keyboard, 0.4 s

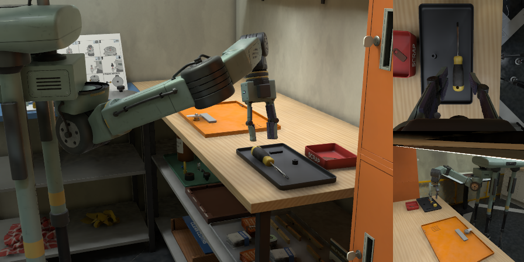R 176 397 1286, 8 97 -25, -96 0 -29, 46. Base. Camera 482, -1 29 96, 100 2 0

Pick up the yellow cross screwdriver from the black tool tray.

> f9 w1
